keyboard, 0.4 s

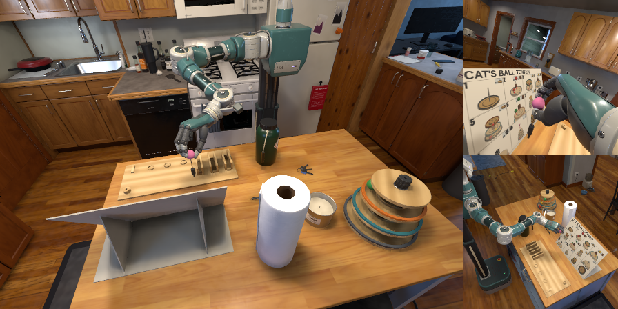R -149 415 513, -24 78 -58, -71 -55 -44, 21, tips 15 27 124, 24 63 125, 6 64 125, -10 43 56, -22 42 51. Base. Camera 667, -2 64 77, 100 4 0

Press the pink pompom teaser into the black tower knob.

> d93 r23 s18 i2 q6 l1 x15
